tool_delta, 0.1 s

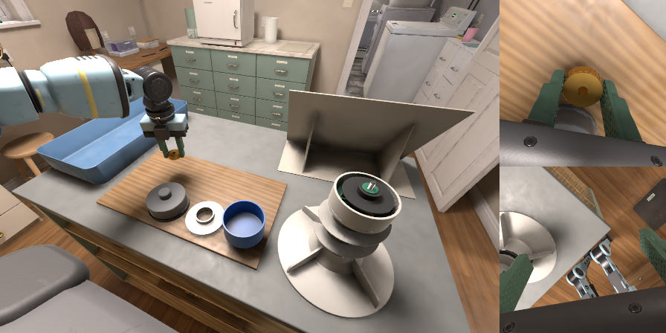R 426 166 76, 0 100 0, 54 0 -84, 110. L -233 381 485, -1 100 0, 100 1 4, 37. Base. Head 23 42. Camera 474, 0 67 74, 100 0 0

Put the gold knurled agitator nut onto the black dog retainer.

R500500500 L465550477500499487490 B500500500
